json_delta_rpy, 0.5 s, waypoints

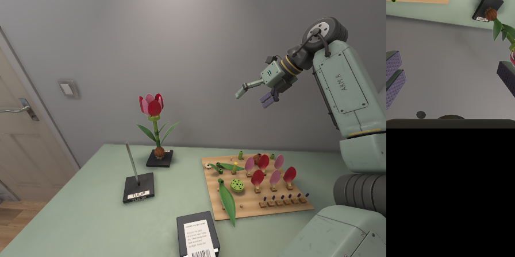R 793 -60 398, 29 52 -81, -52 79 32, 120. Base. Head 14 31. Camera 243 22 591, 83 21 -52, 24 -97 0

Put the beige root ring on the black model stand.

{"arm": {"position": {"x": 8.8, "y": -64.2, "z": -37.8}, "rotation": {"roll": -20.3, "pitch": -3.2, "yaw": -4.4}}, "base": {"forward": -0.1, "left": 0.0, "turn_left": 0.0}, "head": {"pan": -0.1, "tilt": 0.0}}
